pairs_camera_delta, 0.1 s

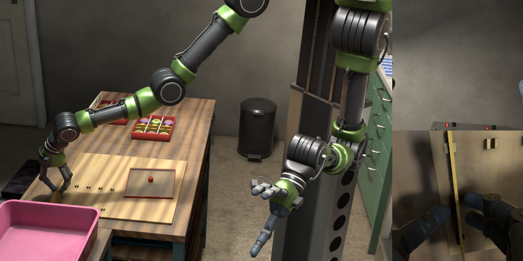R -464 191 1772, 6 90 43, 99 -1 -13, 14, tips 0 -16 145, 12 15 147, -12 15 147. L 130 192 1100, -57 35 -75, -4 89 45, 126, tips 0 75 145, 12 -74 147, -12 -74 147. Base. Camera 1023, 3 -89 -45

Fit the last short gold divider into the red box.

R: position x=+0 y=+3 z=+1 grip=+1 thumb thumb_x=+0 thumb_y=+0 thumb_z=+1 index index_x=+0 index_y=+0 index_z=+0 middle middle_x=+0 middle_y=+0 middle_z=+0 | L: position x=+0 y=+0 z=+0 index index_x=+0 index_y=+0 index_z=+0 middle middle_x=+0 middle_y=+0 middle_z=+0 | base forward=+0 left=+0 turn_left=+0.0
